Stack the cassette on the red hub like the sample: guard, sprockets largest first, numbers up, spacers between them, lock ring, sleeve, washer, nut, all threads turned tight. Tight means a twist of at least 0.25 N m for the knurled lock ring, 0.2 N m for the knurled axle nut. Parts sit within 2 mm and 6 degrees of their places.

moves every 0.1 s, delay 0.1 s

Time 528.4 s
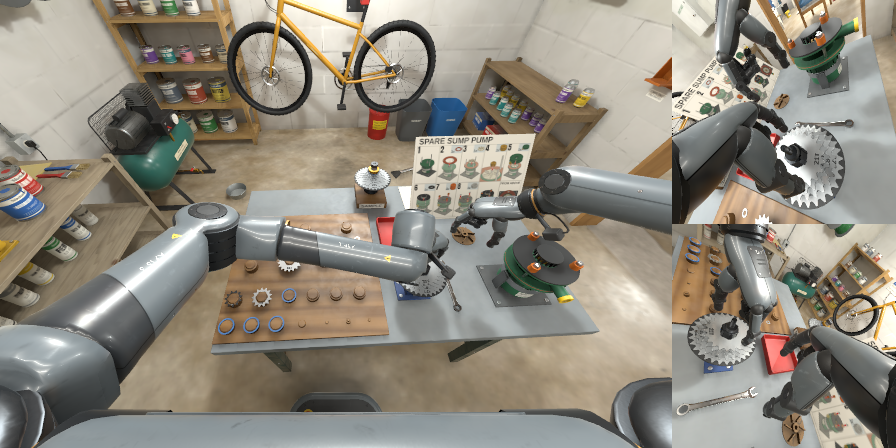C551 R587624344500600500420500561050t516501624i528591625m506544575r487540566e624536254 L558634329500600496423497436042t517494621i527415620m506456575r487460567e448576308 E500550

L477479498500498500500t500489498i499509500m500500498r500500498
L461492497500496500500t500500497i500502495m500500501r500500501e464496500
L452504497500495500500t500498499i500503498m500500499r500500499e456499496
L448511497500495501500t501490497i499510496m500500498r500500498
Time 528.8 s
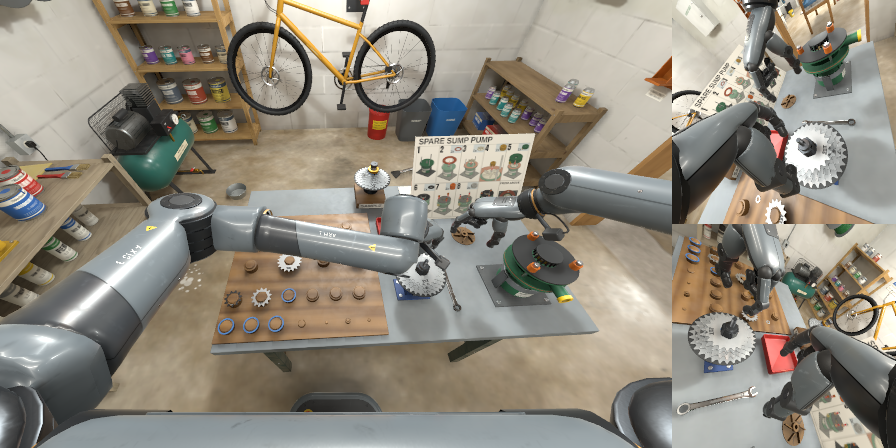C551 R587625344500600500420500561050t516501624i528591625m506544575r487540566e623536254 L545627328500600497426498433028t517485613i527424614m506456574r487460566e433573308 E500550

L448518496500495501500t500501498i500498499m500500501r500500501
L449522495500494501500t500497499i500503497m500500499r500500499
L450524495501494501500t500504496i501496496m500500502r500500502
L451524496501495500500t500504498i500496498e460504477
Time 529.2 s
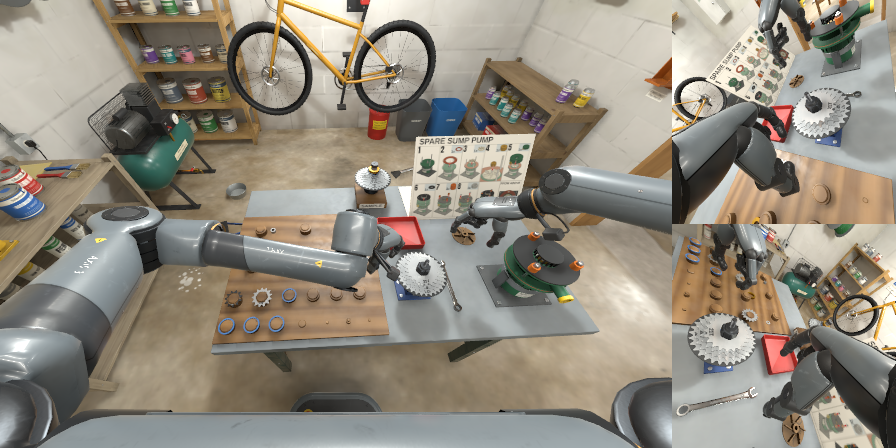C551 R587624344500600500420500561050t516501624i528591625m506544575r487540566e624536254 L523634327500600498432498427024t517481611i526426611m506456574r487460566e413577300 E500550

L451524496500495500500
L450524496500494501500
L450524496500494501500
L451523496500495500500t500501500
